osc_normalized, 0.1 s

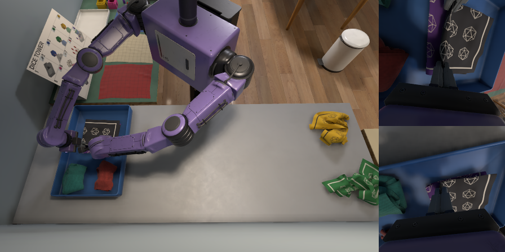R 632 -207 827, -17 -10 -98, -74 -64 19, 5. L 546 -103 826, -12 -43 -89, -74 -57 37, 6. Base. Camera 530 421 1757, -31 -28 -91, -65 76 -1

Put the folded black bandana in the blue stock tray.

[0.009, 0.004, 0.000, 0.008, -0.006, 0.000, 0.58, 0.006, 0.006, 0.003, 0.007, -0.006, 0.000, 0.40, 0.000, 0.000, 0.000]
